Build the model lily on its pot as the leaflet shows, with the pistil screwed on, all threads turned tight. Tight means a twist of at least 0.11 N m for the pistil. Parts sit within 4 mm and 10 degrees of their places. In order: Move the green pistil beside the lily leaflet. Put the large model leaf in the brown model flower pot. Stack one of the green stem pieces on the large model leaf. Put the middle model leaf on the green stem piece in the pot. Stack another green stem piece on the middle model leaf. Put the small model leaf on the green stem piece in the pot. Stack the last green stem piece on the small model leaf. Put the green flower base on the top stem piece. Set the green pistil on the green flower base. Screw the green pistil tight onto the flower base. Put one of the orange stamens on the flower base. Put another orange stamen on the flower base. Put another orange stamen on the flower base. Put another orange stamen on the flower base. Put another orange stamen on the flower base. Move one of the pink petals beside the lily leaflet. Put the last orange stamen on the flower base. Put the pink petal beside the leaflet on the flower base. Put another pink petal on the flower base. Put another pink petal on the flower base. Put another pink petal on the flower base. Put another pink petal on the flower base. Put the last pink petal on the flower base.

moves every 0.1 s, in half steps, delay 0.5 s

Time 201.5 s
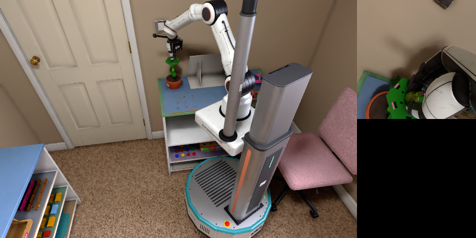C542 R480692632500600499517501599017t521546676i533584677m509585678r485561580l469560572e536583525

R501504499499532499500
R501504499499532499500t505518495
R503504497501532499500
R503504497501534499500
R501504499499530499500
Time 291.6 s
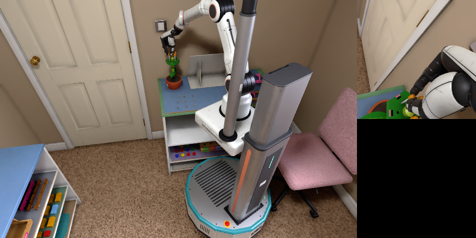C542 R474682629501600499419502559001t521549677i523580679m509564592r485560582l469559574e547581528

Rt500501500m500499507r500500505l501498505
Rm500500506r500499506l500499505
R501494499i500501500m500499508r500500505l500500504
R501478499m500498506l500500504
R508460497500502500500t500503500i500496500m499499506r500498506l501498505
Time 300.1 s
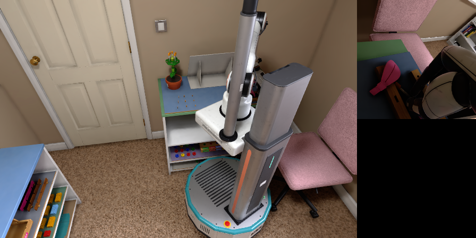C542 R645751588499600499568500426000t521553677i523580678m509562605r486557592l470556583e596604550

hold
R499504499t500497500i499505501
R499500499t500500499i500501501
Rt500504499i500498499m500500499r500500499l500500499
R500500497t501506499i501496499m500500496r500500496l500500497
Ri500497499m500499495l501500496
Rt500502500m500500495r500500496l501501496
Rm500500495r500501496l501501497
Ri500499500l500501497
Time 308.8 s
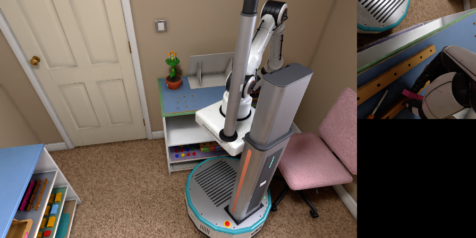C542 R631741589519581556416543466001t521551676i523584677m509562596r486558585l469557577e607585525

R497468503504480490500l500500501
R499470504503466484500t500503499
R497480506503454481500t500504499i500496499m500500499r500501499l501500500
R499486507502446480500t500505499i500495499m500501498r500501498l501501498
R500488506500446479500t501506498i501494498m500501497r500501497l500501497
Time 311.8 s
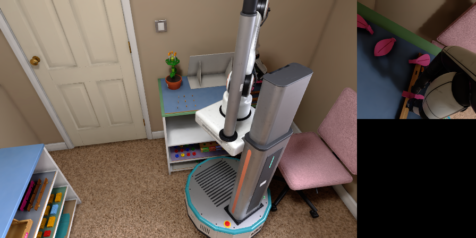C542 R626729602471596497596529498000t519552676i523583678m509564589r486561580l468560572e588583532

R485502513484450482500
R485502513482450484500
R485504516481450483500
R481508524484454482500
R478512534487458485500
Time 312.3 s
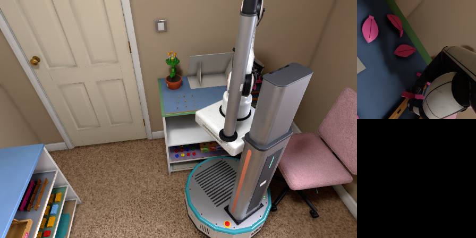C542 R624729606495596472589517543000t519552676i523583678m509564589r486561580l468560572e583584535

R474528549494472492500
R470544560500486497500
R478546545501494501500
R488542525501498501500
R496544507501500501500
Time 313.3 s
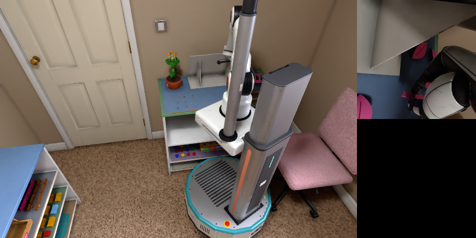C542 R617740622535585461550517585000t519552676i523583678m509564589r486561580l468560572e576597550

Rt503503499i501495498m500499502r500500501l501499501
Rt502505498i501495498
Rt502507498i501493498m500500501
R500498494506500497500t502508498i501492498m500501499r500500499
R498498493512500495500l500501499
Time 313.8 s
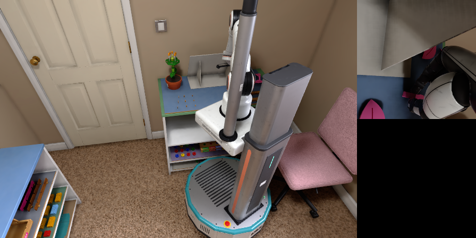C542 R616749622535586462551517585000t519552676i523583678m509564589r486561580l468560572e576602554

R497498492514500494500
R498498493512500495500t501505499i501494498
R498498496508500497500t500502499i500498499l501499501
Rt500499500i500501500
Rt500499500i500501500l500499501
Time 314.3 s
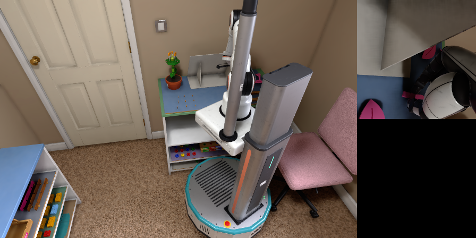C542 R616749622536586464551514585000t520552676i523582678m509564590r486561580l469559573e576601553

Rt500498500i500502500
R500498497t500498500i499503500
Rt500497500i499504500
Rt501496500m500500503r500499502l501498503
Rm500498509r500497509l501498505
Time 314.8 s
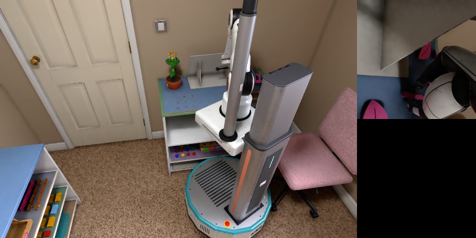C542 R616749621538588471551506586002t519550676i523584678m509564590r486561580l469559573e575600553

Rt502497500i500501500m500499506r500499507l501499504
R499494499m499499509r500499504l501499507
R500478497m499499508r500500503
R498460493500504500500t500502500i499499500m499499508r500499506l501499506
R493450466503520503500t500501500m500500504r500499505l501500502
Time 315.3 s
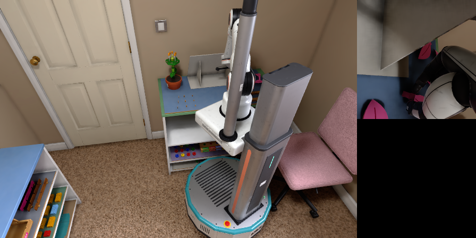C542 R616749621539588471551506586009t520546676i522588678m509563593r486559583l469557576e575600553

R487450437507538507500t500505499i500495499m500501498r500499500l501501498
R492456420509550508500t500502500i500496500m500501501r500500501l501500500
R500464419508556510500t500502501m500500501l500500501
R509470422509560508500t500501501i500498501
R516474426510560507500t500503500i501496500
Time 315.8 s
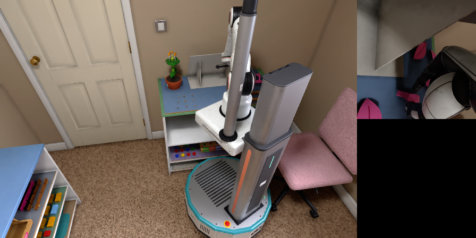C542 R616743620538588470553506584009t521545676i522589678m509561605r486558592l469555584e574598550

R522480431510558507500t500505500i501495500
R528482433512560505500i501495500
R532486437511560502500t500504500i500496500
R537490439511558499500t500504500i500495500
R543496444510558498500t500504500i500495500
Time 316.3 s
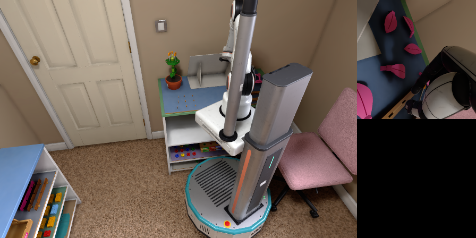C542 R615732598513594468589503545002t521549677i522583678m509562605r486557593l470556584e574585538

R547500451511558497500t500504500
R553506462512558495500t500504500
R557510473511558494500t500503499i501495499
R559518489510560492500t500507497i501491497m500500496r500500497l501500497
R560524505508558491500t500504498i501494498m500499495r500500496l501501496
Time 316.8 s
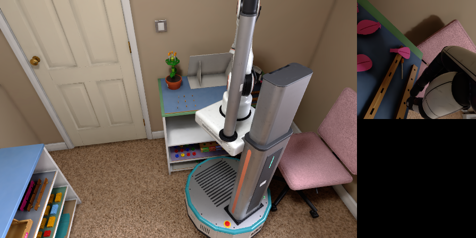C542 R623729583495597478600503492000t522555677i523576679m509562605r486557593l470556585e580582532

R554532527508554488500m500500495r500500496
R547536543508550488500m500500496r500501496l500501497
R535530545505540491500t500504499i501496499m500501497l500500497
R523522537504526496500m500501498r499501497l500500498
R509510519503512497500
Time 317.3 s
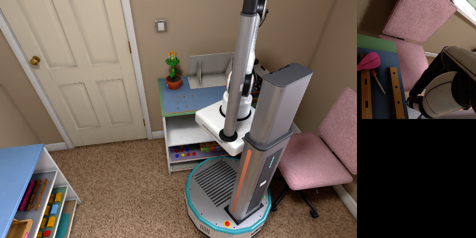C542 R638733579493600493580501440000t522557676i523573678m509562602r486557591l470556582e590587537

Rm500500499
Ri500496499
hold
R499500499
R500514500t500504499i501497499
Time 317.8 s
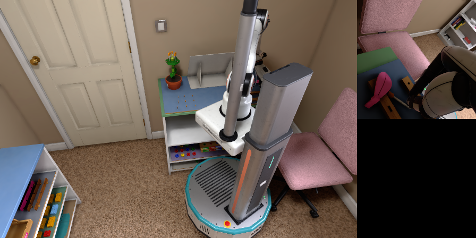C542 R647741589499600498557499418000t521556676i524574679m509563597r486558586l469557578e597601548

R500530500
R500534497t500504499
R499524499t500503499i500501500m500500502r500500501l501500501
R499518499t500503499m500500504r500500503l501499502
R499514499i500502500m500500505r500499504l501499503
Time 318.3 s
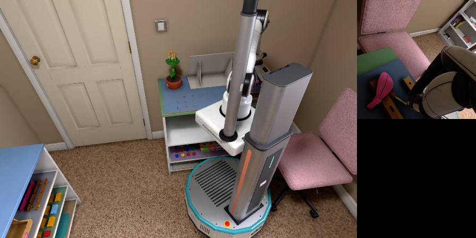C542 R647742589499600499557500418000t521556677i524573678m509562597r486558586l469557578e597602548

R500512497r500499504l500499503
R497508497m500500502
R490502496501504499500t500506498i500499499r500500501
R483500495501510499500m500500498r500501498l501501498
R480500495500512500500t500505498m500500496r500501497l501501497
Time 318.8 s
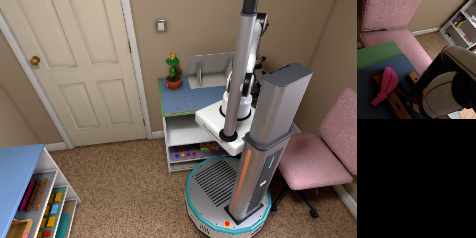C542 R647749589499600499557500418000t521554677i524572678m509562600r486558588l470556580e598606551

R480500495500514500500i500502500r500501497
R478500494500514500500t500505498i500501500m500500497r500501497l500501498
R478498494501512501500t500506499i500501500m500500498l500501498
R478498494500512503500t501506499i500501500m500500498r500501498
R478498494499512501500t501507499i500499500m500500498
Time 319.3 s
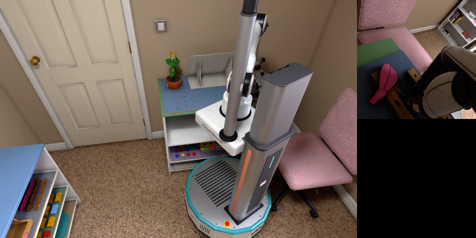C542 R644750588500600499552500415000t521555677i525569677m509562600r486558589l470556580e598607552

R480500495500512500500r500500499l501500499
R481500494500510500500t501504499i499504501l501500500
R481498494500508500500t502507498i500498499m500500501r500500501
R480498495501506501500r499500500
Ri500497499
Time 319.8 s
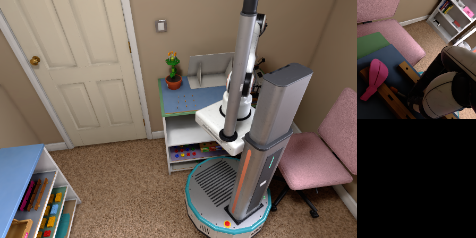C542 R639750587499600499541499409000t520555677i525568677m509562596r486559586l469558578e597607552

hold
R499500499m500500501r500500501l501499501
Rr501500500l501500500
R499498499m500500499r500500499
hold
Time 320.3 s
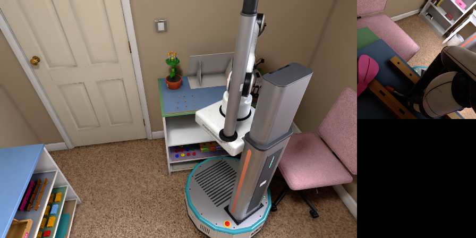C542 R634750586500600500535500406000t520555677i524569677m509562597r486559586l470558578e595607552

R497500497l500500499
R494500497
R489500498
R484500497
R483500495t502504500i500502501
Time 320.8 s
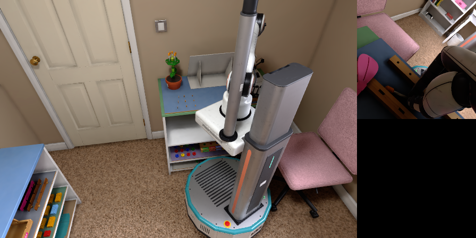C542 R634750586499600500535500406000t520556677i524570677m509562596r486559586l470557578e595607552

R483500495m500500501r500500501l501500501
R483500495t502508498i501495498
R483500495t501504499i500497499m500500503r500500503l501499502
R483500495t501504499m500500504r500500503l501499503
R481500497t501505499i500496499m500500502
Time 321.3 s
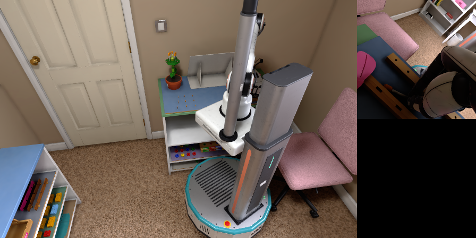C542 R632750586499600500535500406000t520556677i524570678m509562596r486558585l469557577e594606553

R486500498l500500501
Rt501504499i500497499
Rt501502499i500498499m500500502r500499502l500500501
Rm500500504r500499503l501499502
Rr500499503l501499503
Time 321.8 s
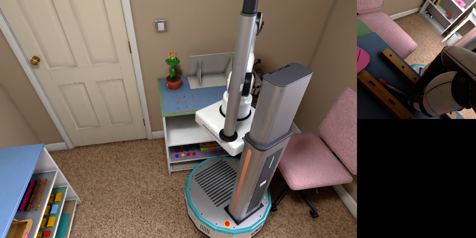C542 R628750585499600500535500406000t520557677i523574679m509562600r486558588l470556580e592605552

Ri500501500m500500503r500500502
R499500499r500500502l500500502
Rm500500502
hold
Rt501503499
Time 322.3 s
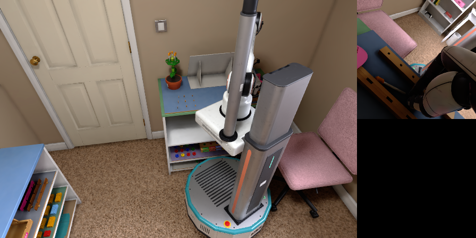C542 R626750585499600500535500406000t520556677i524572678m509562603r486557592l470555583e591605553

Ri500502500
hold
hold
Rt501503499
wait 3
Rm500500499
Rt501503499
Ri500503501l501500499
Rr500500499
hold
Rt501505498i500499499m500500497r500500497l500501498
R501496496499496499500t501506498i500497498m500500495r500500496l500501497
R508484494501474496500r500500496l501501496
R514476494504450493500t501506499i500501500r500501497l501500498
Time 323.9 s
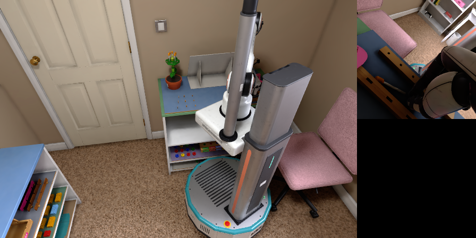C542 R626750585499600500535500406000t520555677i524573678m509562605r486557593l470555584e591605553

R515482492505440494500i500501500r500501499
R517492493504438496500m500500501r500500501l500500501
R518498495503438497500t501505499m500500502r500500502l500500502
R517498496504438496500m500500503r500500503l500500502
R517498493504438496500i499502500l500499502
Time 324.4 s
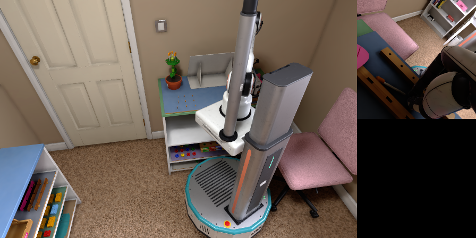C542 R627749585500600500542500409000t520555677i524571678m509562600r486557589l470556581e590603552

R515500495504440496500t501504499m500500502r500500502l500499502
R515502495504448496500i499503501m500500502
R510506495503458497500i500503501r499500502
R504510496503476497500l501500501
R500514500t502505499i501497499m500500499r500500499l501500499
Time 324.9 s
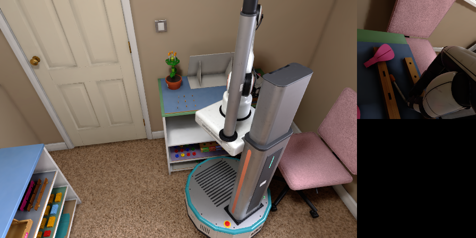C542 R633747584501600505588502453000t520555677i524571678m509562602r486558591l470556582e587591543

R498510509t502505498i501496498m500500497r500500497l501501498
R497502516m500500495r500500496l501501497
R497498516t501504499r500500496l500501497
R497500516t501504499m500500496r500501497l500501497
R498500517r500501497
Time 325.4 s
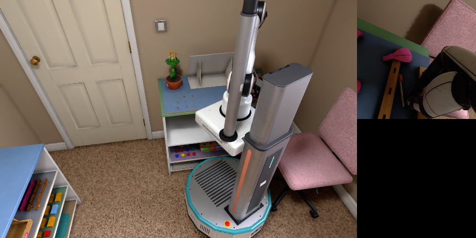C542 R635750583500600507599501488000t520557677i524575679m509562604r486557593l470555584e589590540

R499496516
R507490504500504500500t501504499i500495499m500500499l501500499
R517484493503512500500t501505499m500500499r500501499
R526480492504526498500m500500499r500501498l500500499
R532480497504538498500m500500499
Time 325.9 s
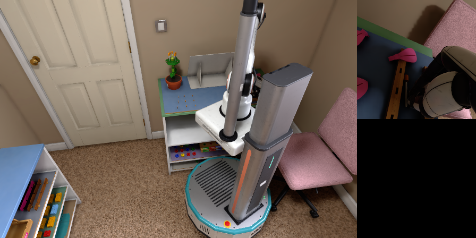C542 R635751587500600507599500487000t520558676i524575678m509562598r486558588l470557579e588592542

R534488501504546498500i501494498
R537496504504552498500t502506499
R537500504504556496500t502505498
R537500504504554496500t502504499i501496499l501500500
R534502504504550498500t501504499r500500501
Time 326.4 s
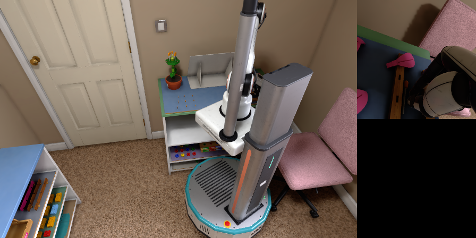C542 R639747588502600509597500474000t520558676i523575679m509562596r486559585l469557578e590591542

R527504503503540500500t501504499
R516510501501522499500m500500501
R504514501i500496499
R500516500l500500501
R497512500t501503499i500497499
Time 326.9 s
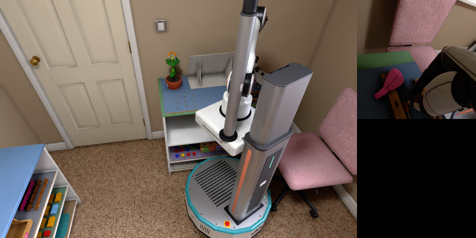C542 R650746590511599511572500431000t520558677i524575679m509562596r486559585l469557577e595599547

R491506498500494500500t501502499i501498499m500500502r500499502l501499502
R486500498500490500500t501502499m500500504r500499503l501499503
R483500495500488500500t501502499i500501500m500500504r500499504
R481500497500486500500t500502499m500500504r499499503l500500503
R481500497500480500500m500500503r499499503
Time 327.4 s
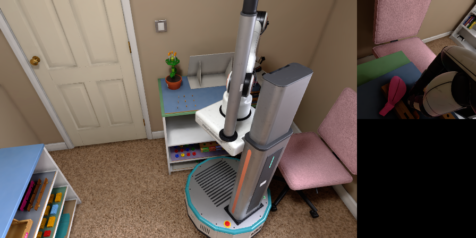C542 R653750590513599510561500421000t520558677i524575679m509562597r486559586l469557578e597604550

R480500498500474500500r500500502
R479500497499470501500i500502500r500500501
R479498497499470501500t500503499
R480498498499470499500m500500499r500500499
R480498498499470499500l501500499
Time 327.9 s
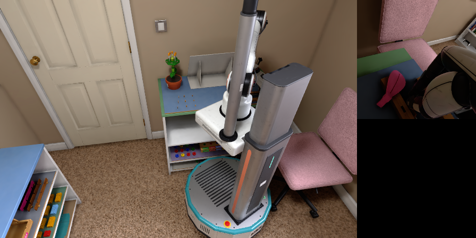C542 R649751590511599511569500428000t521555677i524572678m509562602r486557590l470556582e595601549

R482498500499470501500i500503500
R482498500499470501500m500500499r500500499
R482498500500470500500
R480500498500474500500t500503498m500500499
R489498498500484500500
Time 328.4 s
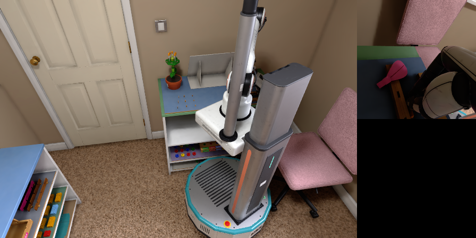C542 R644751590508599512585500448000t521555677i525572678m509562603r486557592l469556583e592597547

R496498499m500500499r500501499l500500499
Rt501505499i500503500m500500498r500501498l500500498
Ri500503500m500500497r500501497l500501497
Rm500500497
R497498497t500504498r500500498
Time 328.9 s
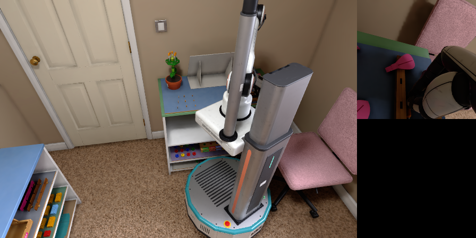C542 R639751590503599512596500473000t521555676i525572678m509562602r486557590l470556582e590593544

R484498497i500503500
R471498496m500500499l501500499
R467500495i500504500
R466500493
R466500493
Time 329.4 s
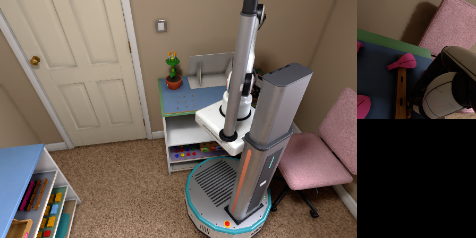C542 R638751590503599512597500476000t520554676i525571678m509562598r486558587l469557579e590593543

R464498495
R467498495
R467498495
R467500495t500504499
R466500496t500503499
